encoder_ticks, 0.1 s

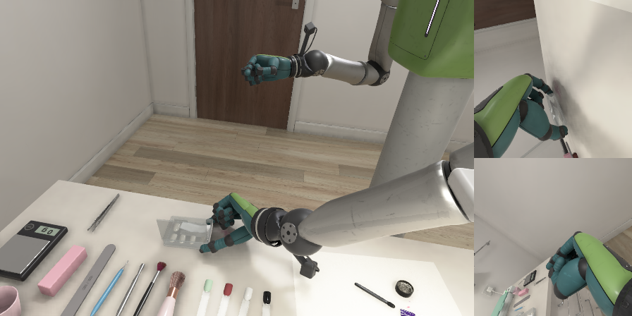R joints -11 19 -25 126 -26 -27 123, 476 -69 229, 60 80 -11, 80 -60 1, 0, tips 21 44 81, 17 47 124, 6 43 75, -10 40 66, -22 39 60. L joints 55 58 -103 81 -142 -20 134, 569 290 14, 86 -5 -51, 10 99 8, 43, tips 15 -7 125, 15 -86 125, 6 -45 63, -10 -43 56, -22 -42 51. Camera 555 750 499, -6 -83 -55, -100 4 4
1918,2267,1763,3479,1747,1743,3448,0,21,44,81,17,47,124,6,43,75,-10,40,66,-22,39,60,2672,2703,875,2970,431,1817,3574,43,15,-7,125,15,-86,125,6,-45,63,-10,-43,56,-22,-42,51

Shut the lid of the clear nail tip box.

1987,2290,1703,3438,1754,1745,3393,0,21,44,80,17,46,124,7,44,75,-10,40,66,-22,39,60,2638,2717,911,3010,454,1843,3527,28,17,-33,122,17,-60,122,6,-45,63,-10,-43,56,-21,-42,51
